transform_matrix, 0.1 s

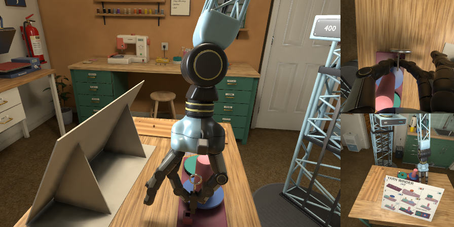R 788 82 108, 14 21 -97, 83 -55 1, 10, tips 0 -18 175, 30 95 177, 0 14 178, -30 103 173. Camera 1010 379 463, -43 -81 -40, -89 46 2
matrix: 0.533 0.834 0.143 0.788 0.808 -0.552 0.205 0.082 0.250 0.007 -0.968 0.108; gripper: 0.010; thumb: 0.000 -0.018 0.175; index: 0.030 0.095 0.177; middle: 0.000 0.014 0.178; ring: -0.030 0.103 0.173

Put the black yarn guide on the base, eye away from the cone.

matrix: 0.532 0.834 0.144 0.790 0.809 -0.551 0.206 0.080 0.251 0.007 -0.968 0.107; gripper: 0.000; thumb: 0.000 -0.002 0.168; middle: 0.000 -0.014 0.164; ring: -0.030 0.108 0.169
